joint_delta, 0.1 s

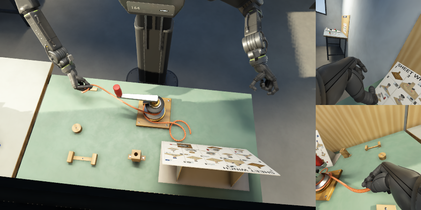R joints 36 82 -91 108 31 11 108, 355 -271 887, -3 85 -53, 93 -17 -32, 0, tips 12 42 102, 19 36 103, 5 40 104, -8 36 47, -18 35 43. L joints -42 46 38 133 16 -54 116, 413 469 1081, 79 -21 -57, -26 -97 0, 26, tips 13 -13 90, 14 -66 91, 6 -37 62, -9 -34 55, -19 -34 49. Torso joints 828. Camera 840 64 1819, -41 0 -91, -9 100 4

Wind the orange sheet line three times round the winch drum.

R508506435567434521571500t505527483i495487493m498485490r500500500l500499500 L500500500500500500500501t500500501m500500500r500500499l500500499
